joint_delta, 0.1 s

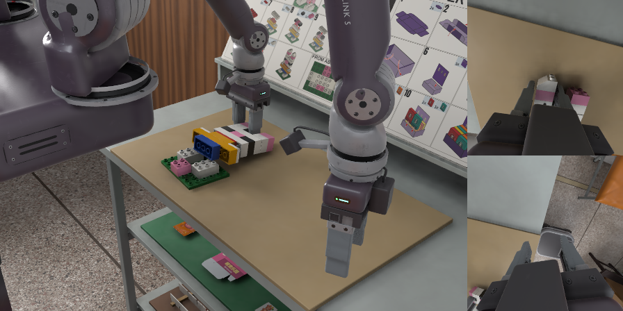R joints 52 26 41 102 0 11 12, 252 -438 160, -1 1 -100, -90 -44 0, 60. L joints -12 68 34 43 1 36 13, 520 91 34, -4 0 -100, 4 -100 0, 42. Torso joints 829. Base. Camera -222 -811 639, 53 68 -50, 79 -62 -1

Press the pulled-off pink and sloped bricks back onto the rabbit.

L501505497496500502500500 B500500500
